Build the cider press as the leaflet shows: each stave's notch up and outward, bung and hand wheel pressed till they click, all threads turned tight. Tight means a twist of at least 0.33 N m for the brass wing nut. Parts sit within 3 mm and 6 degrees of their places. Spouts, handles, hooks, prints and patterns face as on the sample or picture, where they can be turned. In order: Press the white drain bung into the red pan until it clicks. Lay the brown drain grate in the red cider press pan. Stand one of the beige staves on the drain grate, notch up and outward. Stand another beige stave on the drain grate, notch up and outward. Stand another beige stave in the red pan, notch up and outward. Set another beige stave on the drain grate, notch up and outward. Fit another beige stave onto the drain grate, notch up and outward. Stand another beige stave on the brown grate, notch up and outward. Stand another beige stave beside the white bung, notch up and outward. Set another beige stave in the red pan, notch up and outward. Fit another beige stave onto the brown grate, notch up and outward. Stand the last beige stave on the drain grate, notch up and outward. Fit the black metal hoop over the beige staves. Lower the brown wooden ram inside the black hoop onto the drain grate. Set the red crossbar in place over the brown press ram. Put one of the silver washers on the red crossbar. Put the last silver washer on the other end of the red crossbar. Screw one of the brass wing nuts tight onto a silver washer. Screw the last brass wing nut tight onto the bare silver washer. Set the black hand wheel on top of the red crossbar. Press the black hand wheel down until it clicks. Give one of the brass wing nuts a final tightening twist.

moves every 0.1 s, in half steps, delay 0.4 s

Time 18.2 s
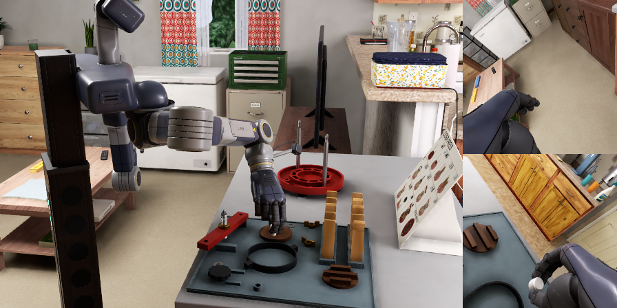C519 R530647543500600500528500404013t516534624i523562625m506562625r490543556l478542551e484574507 L417658738504600491494492401096t515512623i521394624m504394625r487393622l472396602e410667673

R507484567502464501500t501519493e533510521 L498500499
R507484567502464501500
R510484565501464498500e532510523
R510484565501464498500e533510527
R509486567500464500500e533506527
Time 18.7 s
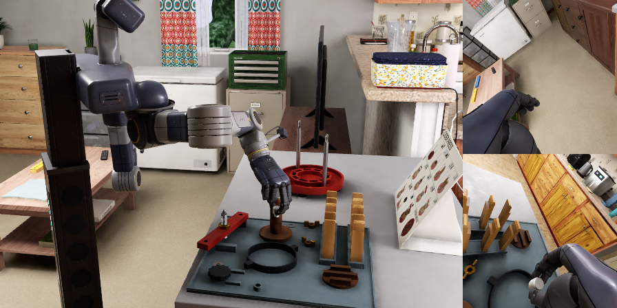C519 R533643562500600499559499419013t516534624i523562625m506562625r490543556l478542551e494575512 L417658738504600491494492401096t515512623i521394624m504394625r487393622l472396602e410667672

R509484567500464500500e533514527
R508484565502464501500e527512525
R508484565502464501500
R510484565501464498500e526510527
R510484565501464498500e526514529
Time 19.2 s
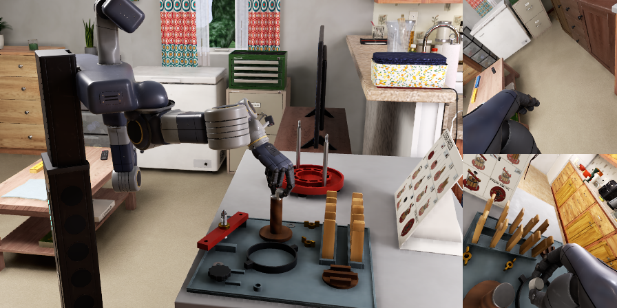C519 R536639580500600499583500444013t516534624i523562625m506562625r490543556l478542551e503577519 L417658738504600491494492401096t515512623i521394624m504394625r487393622l472396602e410667673

R509486567500464500500e524506526
R507484567500464500500e522500527
R507484567502462501500e519500530
R508484565503462499500e516498527
R510484565501464498500
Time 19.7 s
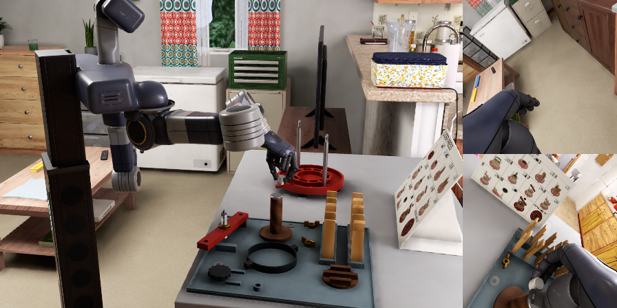C519 R539635598500600500597500476013t516534624i523562625m506562625r490543556l478542551e510580527 L417658738504600491494492401096t515512623i521394624m504394625r487393622l472396602e410667672

R510484565500464500500
R510484565502464501500
R508484565503464499500
R508484565501464498500e516502532
R508484565500464500500e516500538
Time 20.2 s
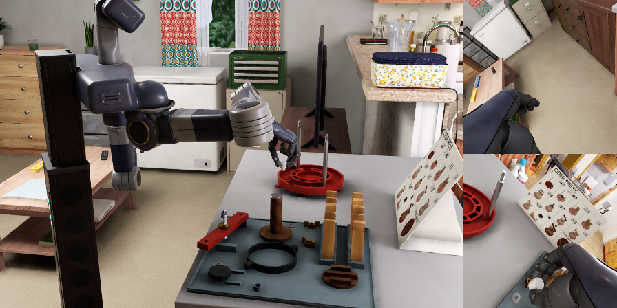C519 R542631617500600500599500510013t516534624i523562625m506562625r490543556l478542551e516579535 L417658738504600491494492401096t515512623i521394624m504394625r487393622l472396602e410667672

R507484567502464501500e516506538
R510486565503464499500e515510540
R510486565501464498500e514506542
R508484565500464500500
R508482565502464501500
